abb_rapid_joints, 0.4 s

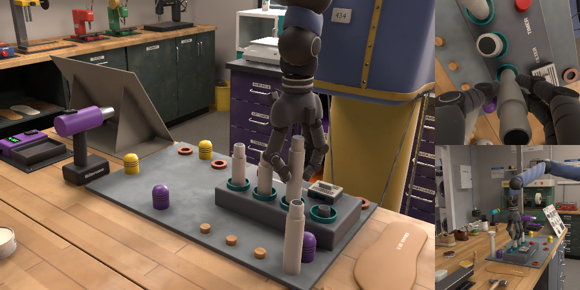R joints 107 9 -111 96 -69 17 22, 727 113 1026, -3 3 -100, -91 42 4, 21, tips 0 -22 175, 15 22 177, -15 22 178. Torso joints 756. Base. Camera 1459 473 1428, -73 -56 -39, -61 79 0
MoveAbsJ [107.3,9.0,-111.1,96.3,-68.7,16.7,21.9], vmax, fine, tool0;
g_MoveTo 20.8;
Set_thumb [0.0,-21.7,175.4];
Set_index [15.2,21.6,177.4];
Set_middle [-15.2,21.6,177.7];
Set_torso [755.8];
Set_base [0.0,0.0,0.0];

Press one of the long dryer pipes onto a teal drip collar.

MoveAbsJ [106.7,9.0,-111.3,96.2,-68.4,16.0,21.8], vmax, fine, tool0;
g_MoveTo 5.8;
Set_thumb [0.0,5.4,163.3];
Set_index [15.2,-0.2,169.2];
Set_middle [-15.2,-2.2,168.5];
